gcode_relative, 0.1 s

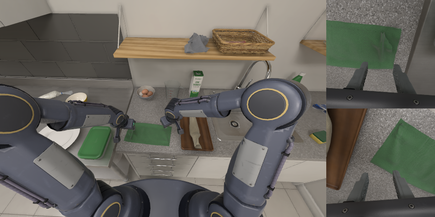R 454 -14 110, 29 6 -96, -51 85 -10, 44. L 422 223 102, 34 -2 -94, 7 100 0, 46. Base. Head 3 48. Camera 51 5 694, 67 3 -74, 5 -100 0

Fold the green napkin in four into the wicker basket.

T1 G91 G1 X3.3 Y1.2 Z0.6 A-1.1 B0.5 C3.6 S44.4
T2 G91 G1 X-1.0 Y-0.3 Z0.1 A0.0 B0.5 C0.0 S49.0
